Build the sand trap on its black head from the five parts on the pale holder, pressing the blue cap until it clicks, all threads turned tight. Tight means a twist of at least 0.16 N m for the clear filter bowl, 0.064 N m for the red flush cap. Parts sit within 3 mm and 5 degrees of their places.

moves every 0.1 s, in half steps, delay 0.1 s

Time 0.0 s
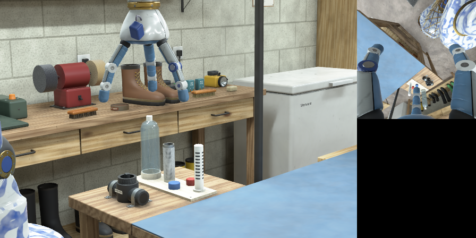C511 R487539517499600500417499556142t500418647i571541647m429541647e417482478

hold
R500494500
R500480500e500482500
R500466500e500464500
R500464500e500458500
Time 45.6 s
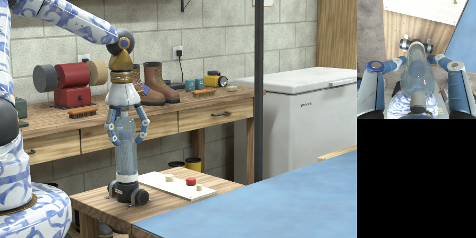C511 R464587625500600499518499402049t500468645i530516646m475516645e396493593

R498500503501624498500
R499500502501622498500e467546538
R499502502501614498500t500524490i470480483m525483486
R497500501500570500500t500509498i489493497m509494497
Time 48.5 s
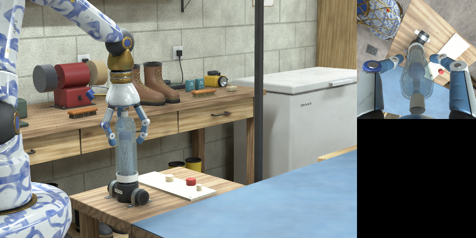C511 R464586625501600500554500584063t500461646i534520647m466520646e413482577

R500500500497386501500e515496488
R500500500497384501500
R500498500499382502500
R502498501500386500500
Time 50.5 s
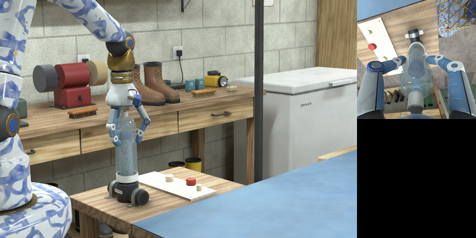C511 R464587625500600500403500524049t500467646i528517646m473515646e420480572

R498500499500616500500t500530486i464478478
R497500498500616500500m535481479
R496500499502618501500e480502513
R496500499503618499500
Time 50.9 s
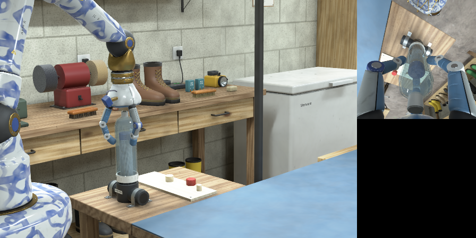C511 R465587625500600499446501584049t500467646i528517646m473515646e419481573

R496500499503616499500
R496500499502616501500
R496500499502616501500e477506516
R494500501502618501500i465476478m536480478
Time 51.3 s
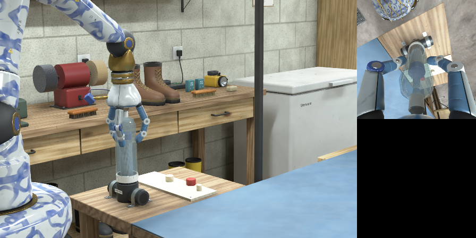C511 R465587625500600500540500592049t500468646i528518646m472516646e414482577

R494500501500618500500
R494500501500618500500
R494500501503616499500e472510520
R494500501503614499500
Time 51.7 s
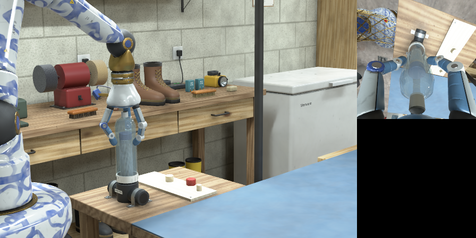C511 R465587625500600500596500527049t500468646i528518646m473516646e409484581

R496500502501614498500
R496500502500616500500
R496502502502618501500e467522531
R496502502503618499500
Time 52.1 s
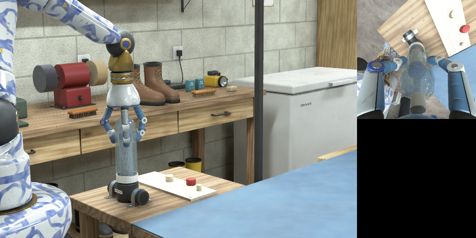C511 R464587625500600500583500444049t500468645i529518646m473517646e402488587

R496502502501616498500
R499502502500616500500
R499502502502614501500e466538537
R497502501503616499500i463475476
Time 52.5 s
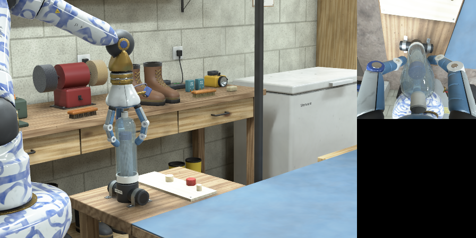C511 R464587625500600500521500402049t500468645i529518646m474517646e397492592

R497502501500616500500
R498502499500618500500
R500502500500618500500t500531486i460477475
R498502499502618501500
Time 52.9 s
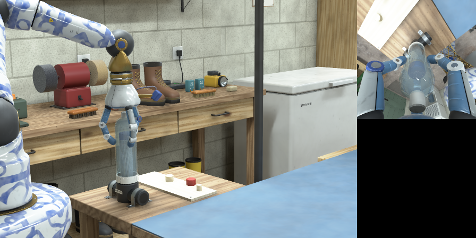C511 R464587625501600499430500429049t500467646i531516646m475516645e389503601

R499502497502608501500t500525490i468482483m526483485e478550533
R499500497500568500500t500509498i488493497m510494497
R498498499500526500500t500500499i501500500m501501500
Rt500499500i501501500m500501500
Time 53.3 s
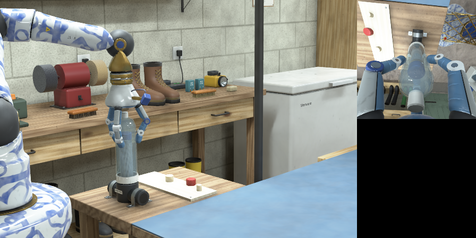C511 R464587626500600500404500473051t500465646i531516647m474516646e386510606

R499500497i502501500m499501500
Rt500499500i502501500m499501500
Rt500496500i504503500m494504500
Rt500493500i504504500m491505500
hold
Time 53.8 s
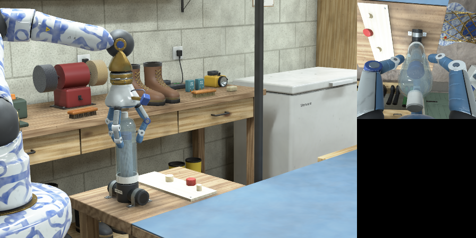C511 R464587625500600500404500473060t500461646i535518647m470519646e387510606

Rt500498500m495502500
R500500500500492500500
R500500500500452500500i500501500e504486493
R500500500498410499500
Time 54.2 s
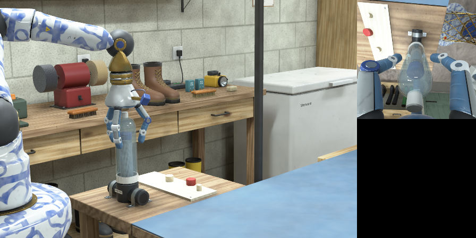C511 R464587625500600500406500466069t500457646i536520647m464522646e387508605

R501498498498392499500
R500498500499388502500
R500498500499390502500
R500498500498388499500e521464468
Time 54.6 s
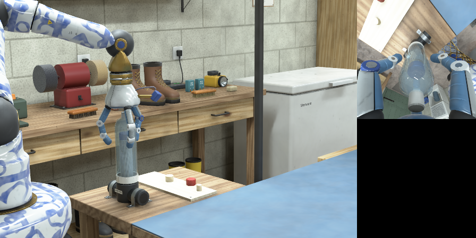C511 R464587625500600500449500414069t500457646i536521647m463522646e390501601

R500498500498388499500
R500498500500388500500t500502500i498499500m502499500
R501500498500390500500t500504500i495497499m505497500
R501500498500388500500t500514497i482489495m518489496e527472470
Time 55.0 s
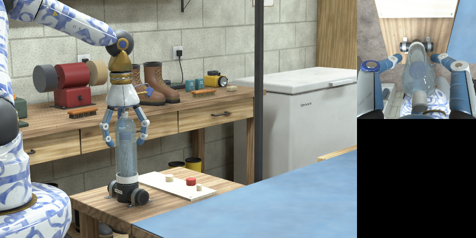C511 R464587625500600500541500409067t500458646i535521647m464521646e398491591

R500498500499388502500t500503500i496498500m504498500
R499498502497388501500t500497501i503501501m496502501
R497498501498386499500i505501501m493504501
R498500499500388500500i505501501m495503501
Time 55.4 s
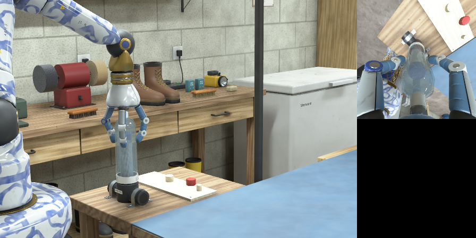C511 R464587625500600499592499460057t500463646i531519646m469518646e402488587

R500500500499388502500t500499500i502501500m498501500e527486477
R502498501499388502500m501500500
R502498501498386499500i499500500m501500500
R501498498498390499500
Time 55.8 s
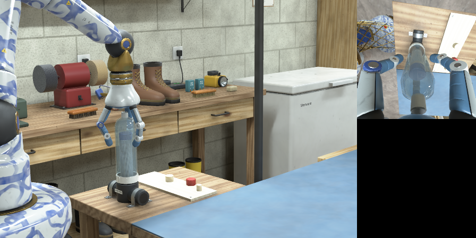C511 R464587625500600500586500552065t500460647i535520647m465520647e410483580

R498500499499390502500e519492486
R500500500499388502500
R500500500498388499500
R500498500498390499500
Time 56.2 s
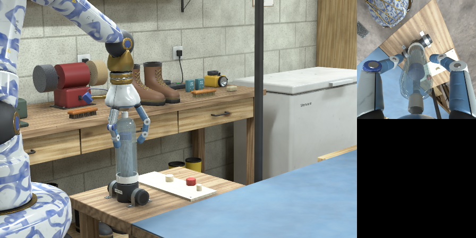C511 R464587625500600500519500598064t500460647i534520647m466520647e414482576

R500498500499386502500
R502500501499386502500
R500500500498388499500e510498492
R500498500498388499500
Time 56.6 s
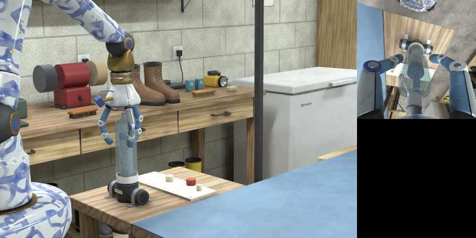C511 R464587625500600500439500579064t500460647i534520647m466520647e418481574

R500498500500388500500
R503500499500386500500
R500500500498390499500
R498500499498388499500
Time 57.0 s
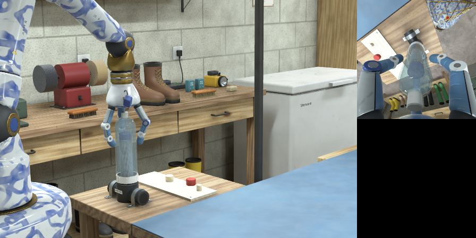C511 R464587625500600500400500508064t500460647i534520647m466520647e421480571

R500498500498386499500
R500498500498396499500t500503500i497498500m502498500e505500496
R500500500500436500500t500505500i495497500m504497500
R500502500500476500500t500505500m504497500
